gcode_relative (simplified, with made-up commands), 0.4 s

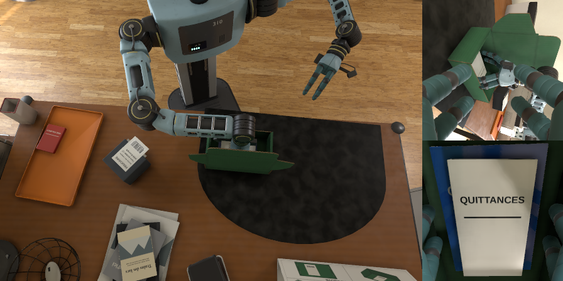R 499 -21 34, 0 0 -100, -90 44 0, 109, tips 19 -63 132, 19 62 132, -19 62 133, -19 -63 132. L 436 261 190, 53 -76 -38, 22 -31 93, 39, tips 19 28 131, 19 -28 131, -19 -28 131, -19 28 131. Base. Camera 752 -207 980, -33 10 -94, 35 94 -2

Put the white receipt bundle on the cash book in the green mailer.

T1 G91 G1 X-7.2 Y-9.6 Z49.8 A0.0 B0.0 C0.0 S111.7
T1 M100 (thumb) 0.0 -2.2 -0.3
T1 M100 (index) 0.0 2.1 -0.4
T1 M100 (middle) 0.0 2.0 -0.8
T1 M100 (ring) 0.0 -2.2 -1.2
T2 G91 G1 X0.4 Y0.0 Z-0.2
